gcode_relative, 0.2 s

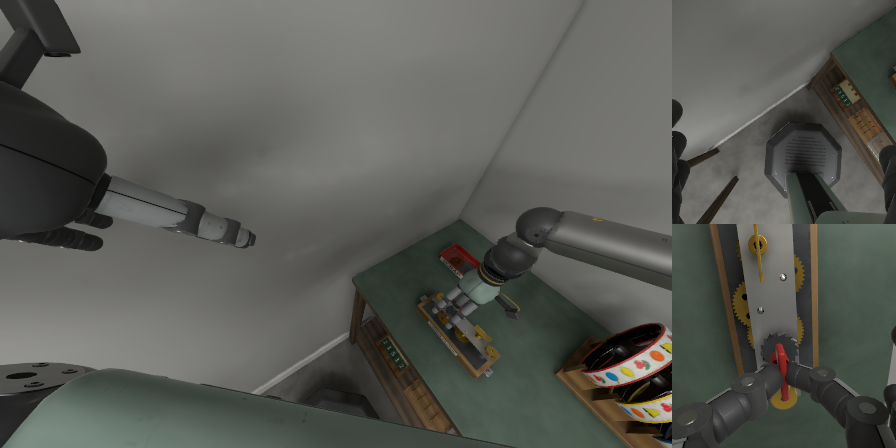R 438 -294 130, -7 9 -99, -63 77 11, 0, tips 0 -9 143, 23 77 146, 0 6 146, -23 78 145. L 244 194 593, 42 0 -91, 1 -100 0, 126, tips 0 76 145, 23 -74 147, 0 -74 147, -23 -74 147. Base. Camera 131 12 751, 66 10 -74, 15 -99 0

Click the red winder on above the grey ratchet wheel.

T1 G91 G1 X-0.6 Y0.8 Z-3.0 A1.0 B0.7 C0.0 S0.0
T2 G91 G1 X-0.4 Y0.1 Z0.1
